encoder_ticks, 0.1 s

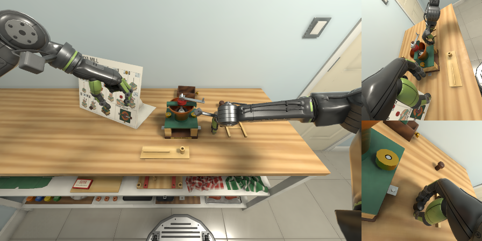R joints 101 38 -119 111 51 -68 101, 513 -167 16, 0 1 -100, 97 -26 0, 19, tips 15 27 125, 24 62 126, 7 60 126, -10 41 66, -22 39 59. L joints 103 62 -77 106 115 -77 -17, 429 209 244, -2 1 -100, -42 91 1, 40, tips 15 -19 124, 24 -74 125, 7 -74 125, -10 -40 66, -21 -39 60. Torso joints 409. Base. Head 0 46. Camera 104 1 499, 70 0 -72, 0 -100 0
3202,2485,694,3313,2623,1270,3201,19,15,27,125,24,62,126,7,60,126,-10,41,66,-22,39,59,3225,2757,1166,3251,3356,1171,1852,40,15,-19,124,24,-74,125,7,-74,125,-10,-40,66,-21,-39,60,409,0,0,2048,2049,2568

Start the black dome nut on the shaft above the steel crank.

3201,2485,694,3312,2622,1271,3201,3,15,34,123,24,58,125,6,59,125,-10,41,66,-21,39,59,3225,2757,1166,3251,3356,1171,1852,40,15,-18,124,24,-74,125,7,-74,125,-10,-40,66,-21,-39,59,409,0,0,2048,2050,2568
